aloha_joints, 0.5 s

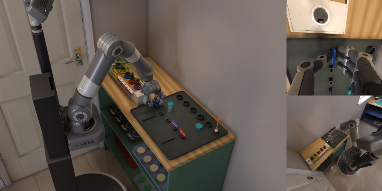R joints 10 23 33 123 -44 30 33, 543 152 57, 26 4 -97, 95 16 26, 19, tips 0 -22 176, 30 20 178, 0 20 178, -30 20 178. Torso joints 741. Base. Camera -47 -1231 1309, 27 73 -62, 94 -35 0
[0.183, 0.408, 0.581, 2.154, -0.772, 0.529, 0.582, 0.13, 0.000, -0.022, 0.176, 0.030, 0.020, 0.178, 0.000, 0.020, 0.178, -0.030, 0.020, 0.178, 0.741, 0.000, 0.000, 0.000]

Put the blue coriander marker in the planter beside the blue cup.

[0.183, 0.407, 0.581, 2.154, -0.771, 0.530, 0.581, 0.03, 0.000, -0.015, 0.176, 0.030, 0.014, 0.179, 0.000, 0.010, 0.178, -0.030, 0.011, 0.179, 0.741, 0.000, 0.000, 0.000]
